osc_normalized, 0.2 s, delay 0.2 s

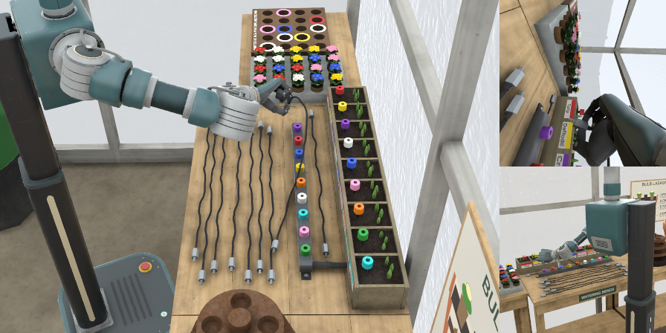R 631 -52 112, 73 -40 -56, 61 76 24, 3, tips 19 34 106, 18 58 107, 7 45 63, -10 43 56, -22 42 51. Base. Camera -40 -1353 1192, 28 69 -67, 92 -40 -3

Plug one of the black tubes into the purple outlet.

[0.032, -0.047, -0.040, -0.113, -0.020, -0.134, 1.00, 0.000, 0.000, 0.000, 0.000, 0.000, 0.000, 0.000, 0.000, 0.000, 0.000, 0.000, 0.000, 0.000, 0.000, 0.000, 0.000, 0.000, 0.000]
